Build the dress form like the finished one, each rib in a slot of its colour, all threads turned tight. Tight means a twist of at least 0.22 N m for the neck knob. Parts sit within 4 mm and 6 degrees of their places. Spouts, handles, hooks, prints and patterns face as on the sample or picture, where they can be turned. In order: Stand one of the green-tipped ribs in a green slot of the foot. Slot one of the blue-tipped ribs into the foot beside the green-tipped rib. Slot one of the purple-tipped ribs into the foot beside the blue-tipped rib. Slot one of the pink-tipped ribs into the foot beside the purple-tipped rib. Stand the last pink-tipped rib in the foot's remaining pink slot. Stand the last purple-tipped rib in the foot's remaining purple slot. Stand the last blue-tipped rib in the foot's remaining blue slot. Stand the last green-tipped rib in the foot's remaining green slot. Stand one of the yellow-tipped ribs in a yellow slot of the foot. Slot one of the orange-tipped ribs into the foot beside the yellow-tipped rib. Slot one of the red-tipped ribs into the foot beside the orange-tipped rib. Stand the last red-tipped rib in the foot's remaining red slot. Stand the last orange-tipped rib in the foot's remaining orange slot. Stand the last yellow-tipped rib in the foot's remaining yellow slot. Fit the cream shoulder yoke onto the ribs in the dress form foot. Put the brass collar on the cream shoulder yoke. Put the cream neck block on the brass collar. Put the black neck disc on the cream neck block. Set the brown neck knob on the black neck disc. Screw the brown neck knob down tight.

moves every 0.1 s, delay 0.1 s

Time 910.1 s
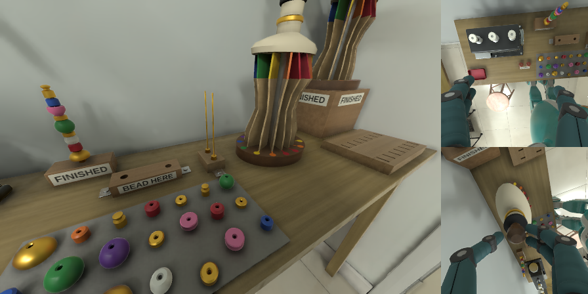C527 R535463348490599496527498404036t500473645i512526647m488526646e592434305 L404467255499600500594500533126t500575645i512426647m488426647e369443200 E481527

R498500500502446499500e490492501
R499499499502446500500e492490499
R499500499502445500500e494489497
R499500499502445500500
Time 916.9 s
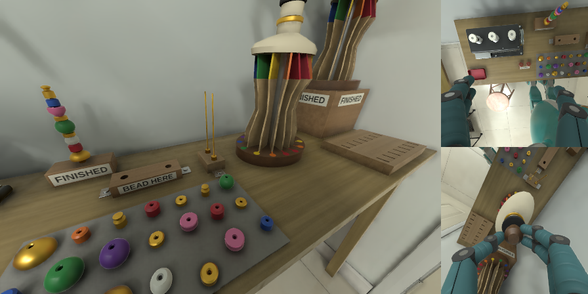C527 R535463348500600500410500544025t500475645i512518647m488518647e588418296 L404467255499600500594500533126t500575645i512426647m488426647e369443199 E481527

R500500500500453500500t500496500i500508500m500507500e500503503
R500500501500448500500t500496500
R500500500500447500500t500498500
R501501500500447500500t500501500m500502500
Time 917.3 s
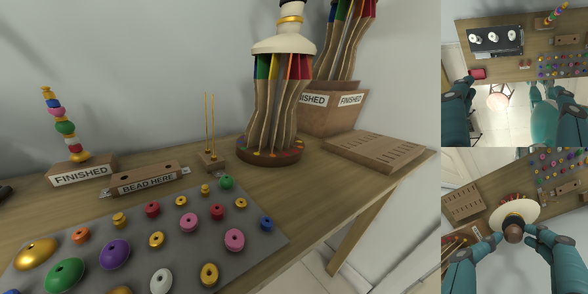C527 R535463348500600500403500477036t500471645i512525647m488524646e588419298 L404467255499600500594500533126t500575645i512426647m488426647e369443199 E481527

R501500500500447501500e502504502
R500500500500447501500m500501500
R499499500500446501500
R500500500500446500500
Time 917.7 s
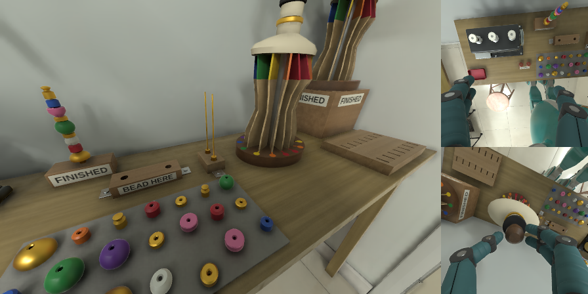C527 R535463348500600500448500414036t500473645i512526647m488526647e589422299 L404467255499600500594500533126t500575645i512426647m488426647e369443199 E481527

R500500500501447500500
R500500500501447501500e501502501
R500500500500447501500
R500500500500447500500
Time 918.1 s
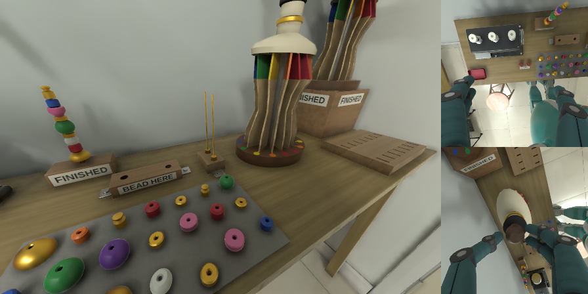C527 R535463348500600500525500403036t500473645i512526647m488526647e589424300 L404467255499600500594500533126t500575645i512426647m488426647e369443199 E481527

R500500500500446500500
R500500500500446500500
R501500500500447501500e502504501
R500500500500447501500
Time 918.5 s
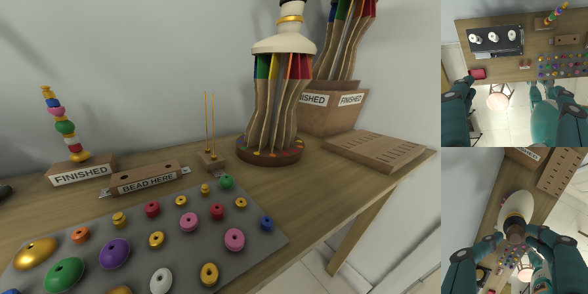C527 R535463348500600500587500451036t500473645i512526647m488526647e589427302 L404467255499600500594500533126t500575645i512426647m488426647e369443199 E481527

R500500500501447501500
R500500500501446500500
R500500500500446500500e500503502
R500500500500447500500
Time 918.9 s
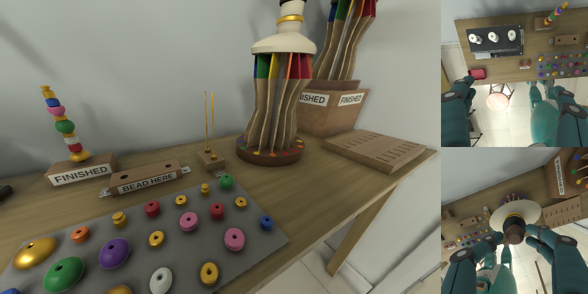C527 R535463348500600501596500528036t500473645i512526647m488526647e590429303 L404467255499600500594500533126t500575645i512426647m488426647e369443199 E481527

R500500500500447501500
R500501500500447500500
R500500500500447500500e500503501
R500500500500447500500
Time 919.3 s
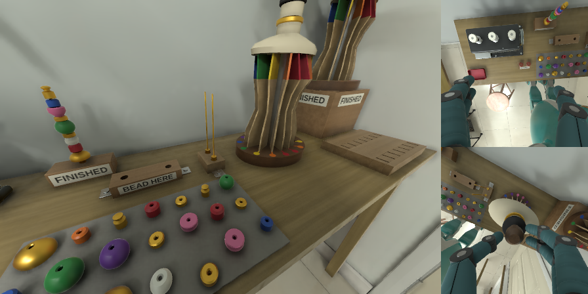C527 R535463348500600500548500588036t500473645i512526647m488526647e590431304 L404467255499600500594500533126t500575645i512426647m488426647e369443199 E481527

R500500500500446501500
R500500500500446501500
R500500500500447500500e499501501
R500500500500447500500
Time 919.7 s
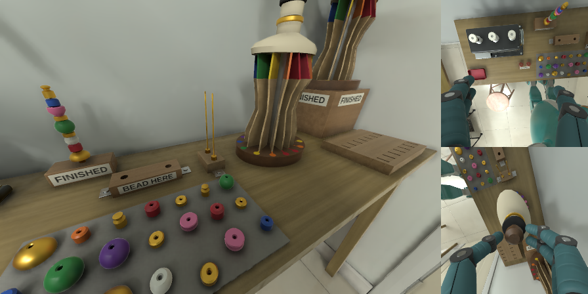C527 R535463348499600500470500595036t500473645i512526647m488526647e590433305 L404467255499600500594500533126t500575645i512426647m488426647e369443199 E481527

R500500500500450500500
R500501500500469500500
R500500500500489500500
R500500500500498500500
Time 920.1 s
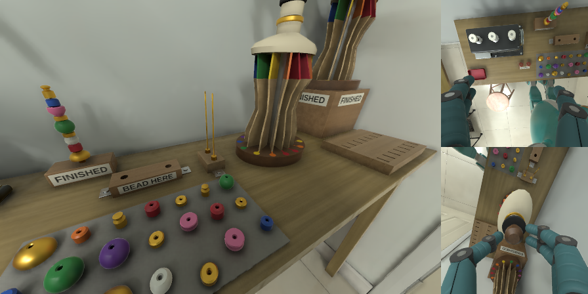C527 R535463348500600500424500565036t500473645i512526647m488526647e589434306 L404467255499600500594500533126t500575645i512426647m488426647e369443199 E481527

hold
hold
R500500500500501500500t500504500i500496500m500496500
R500500500500502500500i500495500m500495500
R500499500500503500500t500504500m500495500
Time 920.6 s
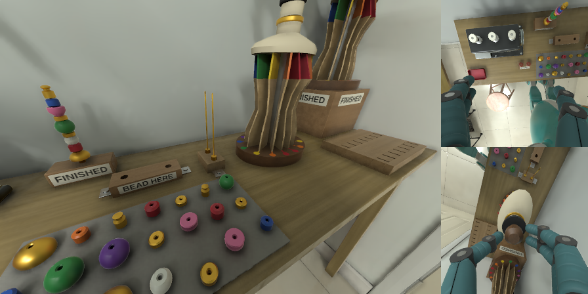C527 R535463348500600500423500564035t500474645i512526647m488526647e589434306 L404467255499600500594500533126t500575645i512426647m488426647e369443199 E481527

R500499500500503500500t500499500i500495500m500495500
R500500500500503500500t500499500i500495500m500495500
R500500500500505500500i500495500m500495500
R500500500500510500500i500495500m500495500
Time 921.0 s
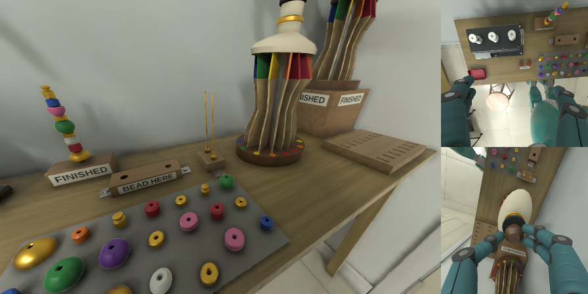C527 R535462348500600500425500567028t500475646i512520647m488520647e589434306 L404467255499600500594500533126t500575645i512426647m488426647e369443199 E481527

R500500500500517500500t500506499i500496499m500496499
R501500499500531500500t500519493i500487494m500486494
R501500499500545500500t500531486i500478490m500477489
R500500500500552500500t500532483i500475488m500474487e501495497
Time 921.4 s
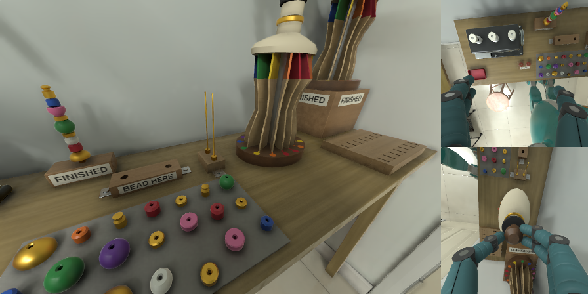C527 R535463348500600500447500585023t500477645i512517646m488517647e590433306 L404467255499600500594500533126t500575645i512426647m488426647e369443199 E481527

R500500500500553500500t500532483i500475488m500473487
R500499500500553500500t500532484
R500499500499554499500t500531484e499494497
R500499500499554499500
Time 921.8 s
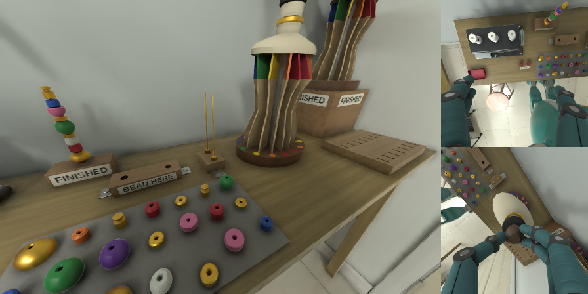C527 R535463348499600500522500598021t500478644i512516646m488517646e590432305 L404467255499600500594500533126t500575645i512426647m488426647e369443199 E481527

R500499500500554500500
R500499499500553500500
R500499499500554500500e500493496
R499500500500553500500
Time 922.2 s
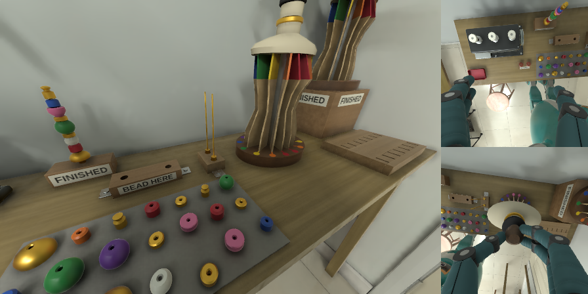C527 R535463348500600500580500560021t500478644i512516646m488517646e590430303 L404467255499600500594500533126t500575645i512426647m488426647e369443199 E481527

R499499500500553500500
R499499500499554500500
R499500500499553500500
R499500500500554499500e499493496
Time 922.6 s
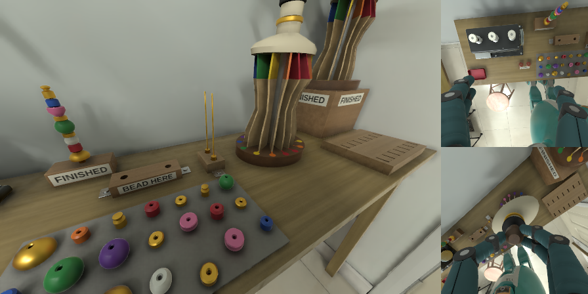C527 R535463348500600500597500476021t500478644i512516646m488517646e590428302 L404467255499600500594500533126t500575645i512426647m488426647e369443199 E481527

R499500500500553499500
R499500500500553500500
R499500500500554500500
R499500500500554500500e498494497
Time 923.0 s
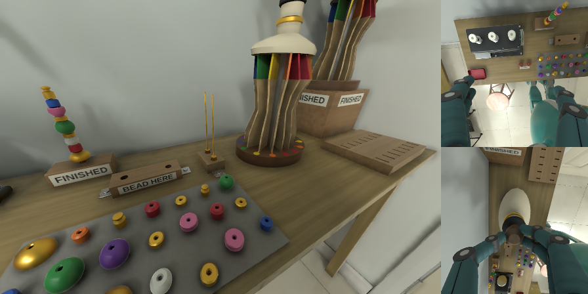C527 R535463348500600500550500414021t500479644i512516646m488517646e590426301 L404467255499600500594500533126t500575645i512426647m488426647e369443199 E481527

R499500501500553500500
R499500501500553500500
R499500501500554499500
R499500501500554499500e497493497
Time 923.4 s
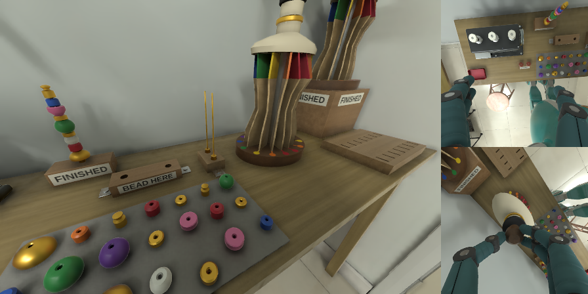C527 R535463348500600500474500403021t500479644i512516646m488517646e589424300 L404467255499600500594500533126t500575645i512426647m488426647e369443200 E481527

R499500501500554500500
R499500501500553500500
R499500501500554500500e498493496
R499500501500553500500
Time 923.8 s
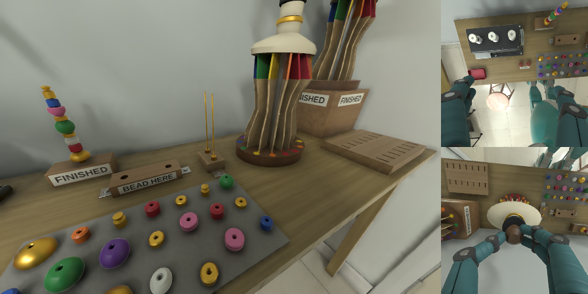C527 R535463348500600500413500452021t500478644i512516646m488517646e589422299 L404467255499600500594500533126t500575645i512426647m488426647e369443199 E481527

R500500501500553499500
R500500501500553499500
R500500501500550500500e498493495
R500500501500532500500
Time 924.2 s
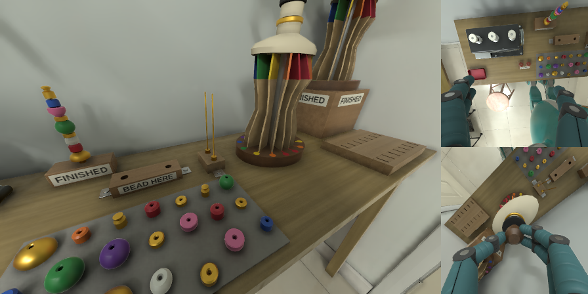C527 R535463348500600500404500529021t500478644i512516646m488517646e588419297 L404467255499600500594500533126t500575645i512426647m488426647e369443199 E481527

hold
hold
hold
R500500500500498500500t500517494i500487495m500486495
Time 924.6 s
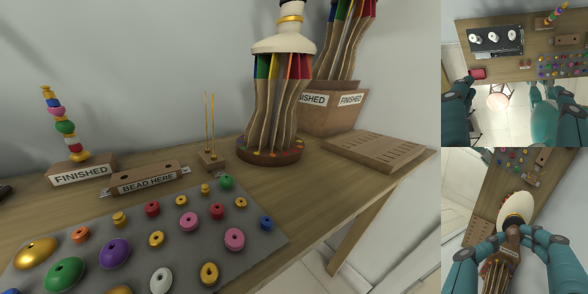C527 R535463348500600500416500554021t500478644i512516646m488517646e587417296 L404467255499600500594500533126t500575645i512426647m488426647e369443199 E481527

R500500500500495500500t500499500i500499500m500499500
R500500501500488500500t500498500i500501500m500501500
R500500500500480500500t500498500i500503500m500503500
R501500500500466500500t500498500i500504500m500504500
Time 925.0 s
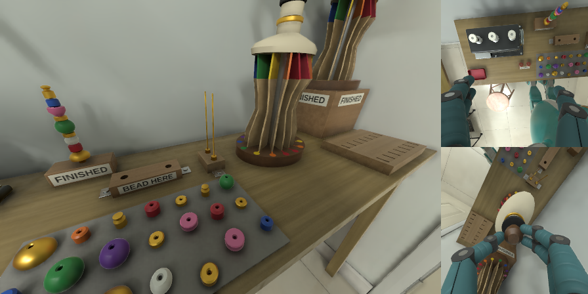C527 R535463348500600500410500543025t500475645i512517646m488518646e588418296 L404467255499600500594500533126t500575645i512426647m488426647e369443199 E481527

R501500500500453500500t500498500m500504500
R500500500500448500500i500502500e501504503
R500500500500447500500t500500499i500504500m500504500
R500500500500447500500t500501500i500505500m500504500
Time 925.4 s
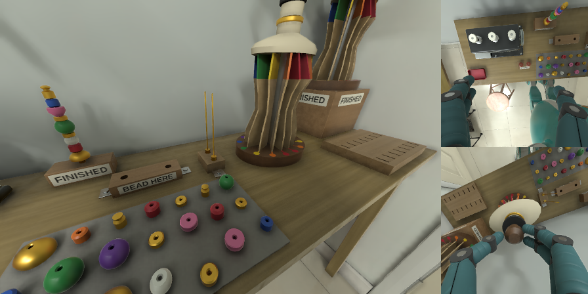C527 R535463348500600500403500476031t500473645i512521646m488522646e588420298 L404467255499600500594500533126t500575645i512426647m488426647e369443199 E481527

R500501500500447501500t500500501
R500500500500447501500e501504502
R500500500500447500500
R500500500500447500500t500499500
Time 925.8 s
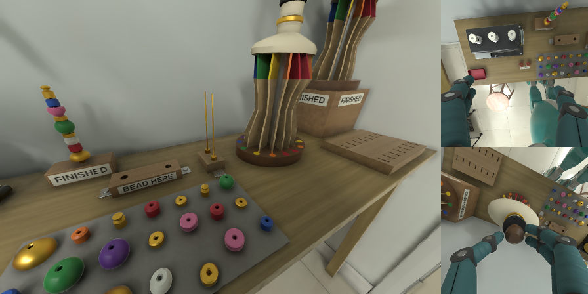C527 R535463348500600500440500420035t500473645i512525646m488526647e589422299 L404467255499600500594500533126t500575645i512426647m488426647e369443199 E481527

R500500500500447500500
R500500500500446501500e501503502
R500500500500446501500
R500500500501447501500
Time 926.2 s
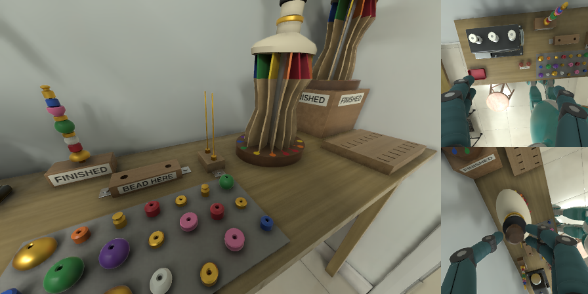C527 R535463348500600500516500401036t500473645i512526646m488526647e589424300 L404467255499600500594500533126t500575645i512426647m488426647e369443199 E481527

R500501500501447500500
R500500500500446500500
R500500500500447500500e500503502
R500500500500447501500
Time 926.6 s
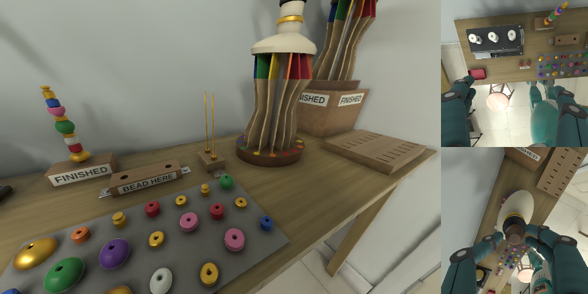C527 R535463348500600500587500451036t500473645i512526646m488526647e590427302 L404467255499600500594500533126t500575645i512426647m488426647e369443199 E481527

R500499500500447501500
R500500500500447500500
R500500500500446500500e500502501
R500500500500446501500
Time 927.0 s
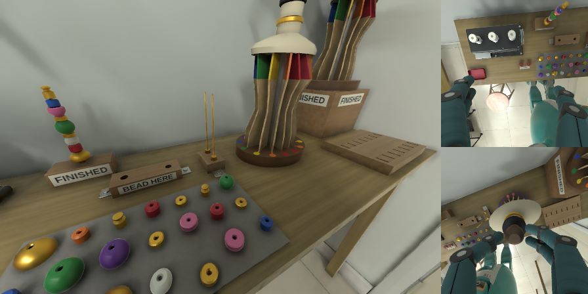C527 R535463348500600500596500528036t500473645i512526646m488526647e590429303 L404467255499600500594500533126t500575645i512426647m488426647e369443199 E481527

R500499500500447501500
R500501500500447500500
R500501500500447500500
R500500500500447501500e500502501
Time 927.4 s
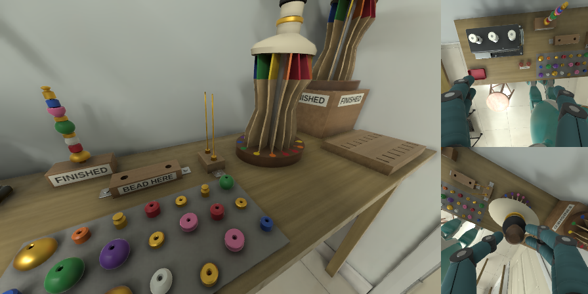C527 R535463348500600500547500588036t500473645i512526646m488526647e590431304 L404467255499600500594500533126t500575645i512426647m488426647e369443199 E481527

R500500500500447501500
R500499500501447501500
R500500500500446500500
R500500500500446500500e499503502
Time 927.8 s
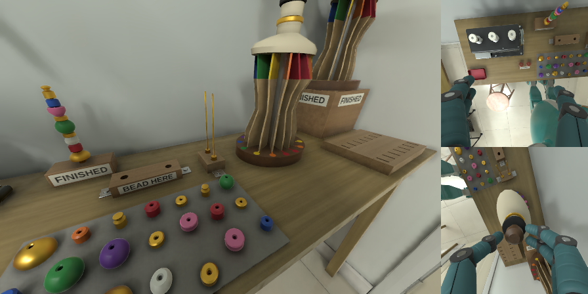C527 R535463348499600500470500595036t500473645i512526646m488526647e590433305 L404467255499600500594500533126t500575645i512426647m488426647e369443199 E481527

R500500500500450500500
R500500500500469500500
R500501500500488500500
hold
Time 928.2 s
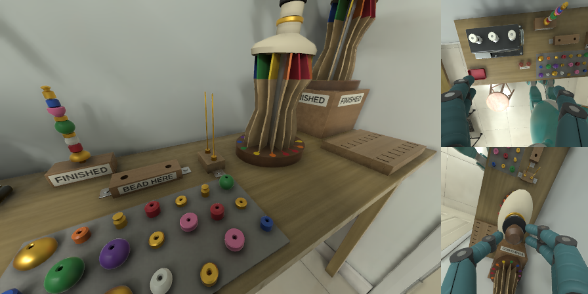C527 R535463348500600500423500564036t500473645i512526646m488526647e590434306 L404467255499600500594500533126t500575645i512426647m488426647e369443199 E481527

hold
R500499500500502500500t500504500i500496500m500496500
R500499501500503500500t500505500m500495500
Rt500505500i500496500m500495500
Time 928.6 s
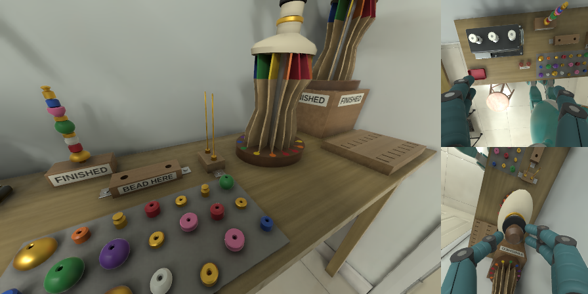C527 R535463348500600500423500564033t500474645i512524646m488524647e590434306 L404467255499600500594500533126t500575645i512426647m488426647e369443199 E481527

R500500500500502500500t500502500i500496500m500495500
R500500500500504500500t500499500i500496500m500495500
R500500500500505500500t500499500i500496500m500495500
R500500500500509500500i500496500m500498500
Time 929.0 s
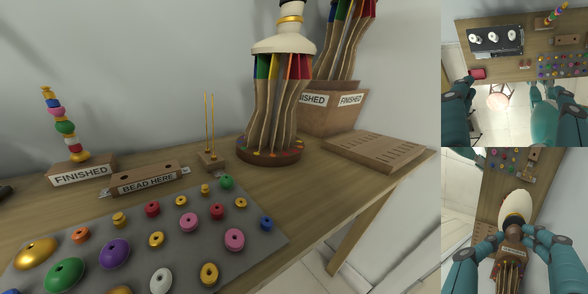C527 R535463348500600500427500568027t500475646i512520646m488519647e590434306 L404467255499600500594500533126t500575645i512426647m488426647e369443199 E481527

R500500500500517500500t500507498i500496499m500495498
R500500500500532500500t500521492i500487495m500486494
R500500500500545500500t500531486i500479491m500477490
R500500500500551500500t500524490i500484493m500482493e501495497
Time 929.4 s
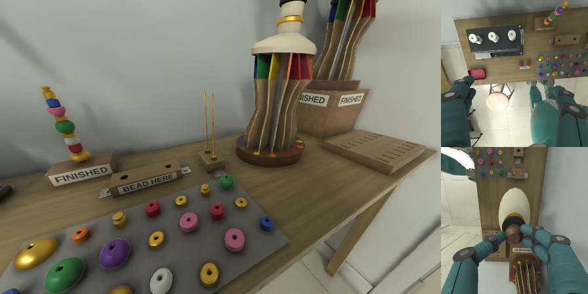C527 R535463348500600500455500589022t500478645i512517646m488517646e590434306 L404467255499600500594500533126t500575645i512426647m488426647e369443199 E481527

R500500500500553500500i500483493m500481493
R500500500500554499500
R500500500499554499500e499494497
R500500500500554500500
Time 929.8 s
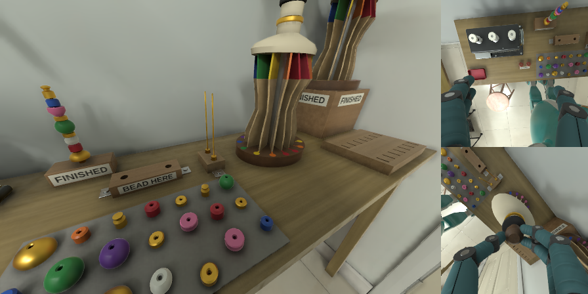C527 R535463348500600500532500595021t500478645i512517646m488517646e590432305 L404467255499600500594500533126t500575645i512426647m488426647e369443199 E481527

R499500500500554500500
R499500500500553500500t500524489m500481492
R499500501500553500500e499493497
R499500501500554500500t500528487i500479491m500478490
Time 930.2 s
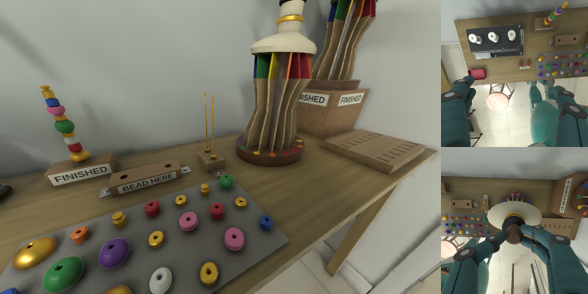C527 R535463348500600500590500544021t500478645i512517646m488517646e590430304 L404467255499600500594500533126t500575645i512426647m488426647e369443199 E481527

R499500501500554500500t500531485i500477490m500475489
R499500501499554500500t500532484i500476489m500474488
R499500501500553499500
R500500501500553499500e499494497
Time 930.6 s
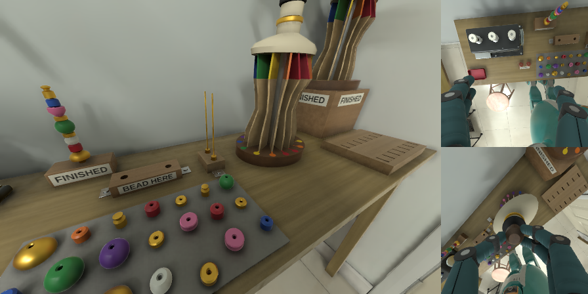C527 R535463348500600500594500466021t500479645i512517646m488517646e590428302 L404467255499600500594500533126t500575645i512426647m488426647e369443199 E481527

R500500501500553500500
R500500501500554500500
R500500501500554500500
R499500501500554499500e498493496
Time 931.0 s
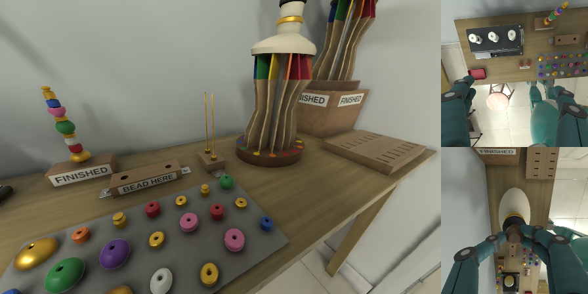C527 R535463348500600500542500409021t500479645i512517646m488517646e590427301 L404467255499600500594500533126t500575645i512426647m488426647e369443199 E481527

R500500501500554499500
R500500501500554500500
R500500501500554500500
R500500501500553500500e498493496
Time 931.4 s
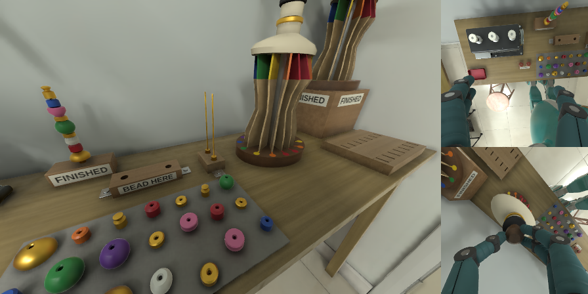C527 R535463348500600500473500404021t500479645i512517646m488517646e589424300 L404467255499600500594500533126t500575645i512426647m488426647e369443199 E481527

R499500501500553500500
R499500501500554499500
R500500501499554499500
R500500501500553500500
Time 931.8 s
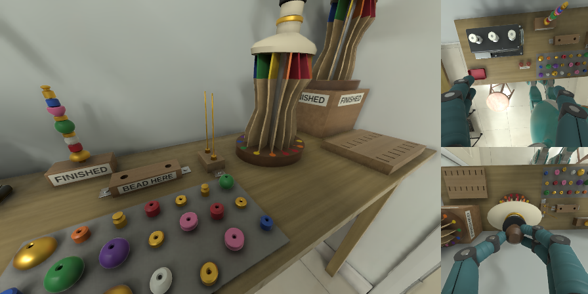C527 R535463348501600500408501461021t500479645i512517646m488517646e589422299 L404467255499600500594500533126t500575645i512426647m488426647e369443199 E481527

R499500501500553500500e498492495
R499500501500554500500
R499500501500550499500e496491495
R500500501500531500500
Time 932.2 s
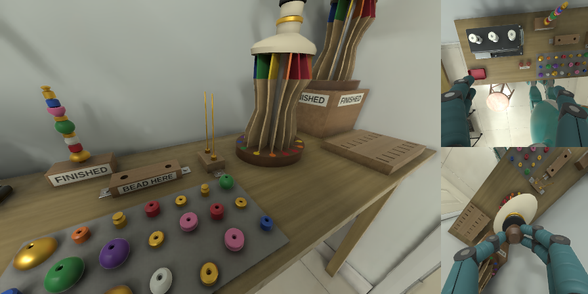C527 R535463348500600500408500538021t500479645i512517646m488517646e588419297 L404467255499600500594500533126t500575645i512426647m488426647e369443199 E481527

R500500501500511500500
hold
hold
R499500501500498500500t500517493i500487495m500486495
R499500501500495500500t500501500i500499500m500499500
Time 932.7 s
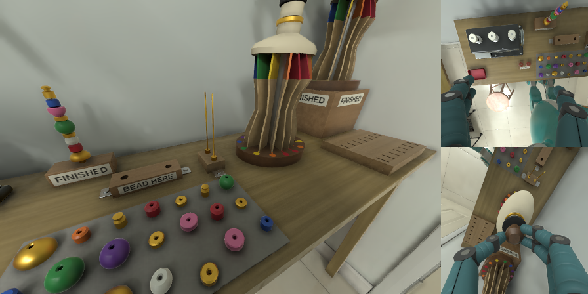C527 R535463348500600500416500554021t500479645i512517646m488517646e588418296 L404467255499600500594500533126t500575645i512426647m488426647e369443199 E481527

R499500501500488500500t500499500i500501500m500501500
R500500500500479500500t500498500i500503500m500503500
R500501500500466500500t500498500i500504500m500504500
R500501500500453500500t500496500i500507500m500508500e501504502
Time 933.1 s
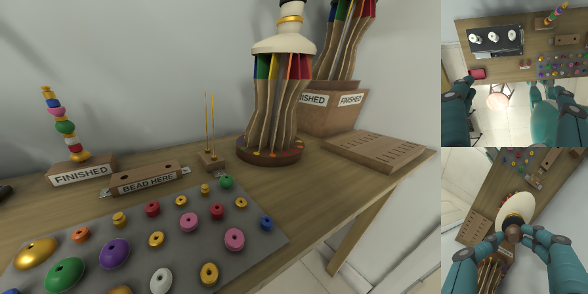C527 R535463348500600500410500544025t500476645i512518646m488518647e588418297 L404467255499600500594500533126t500575645i512426647m488426647e369443199 E481527

R500500500500447501500t500496500
R500499500500447501500t500498500
R501500500500447500500t500501500m500502500
R500501500500446500500t500501500e501504503
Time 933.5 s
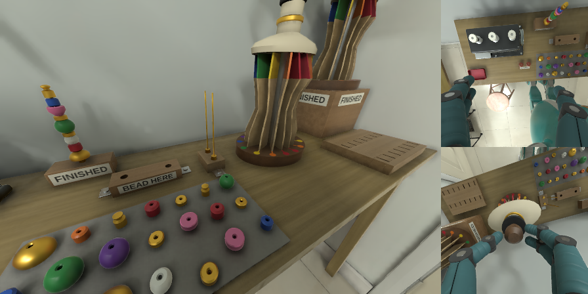C527 R535463348500600500405500467037t500472645i512525646m488526647e589420298 L404467255499600500594500533126t500575645i512426647m488426647e369443199 E481527

R499500500500446500500
R500500500500447500500
R501501500500447500500
R500500500500446501500e502504501
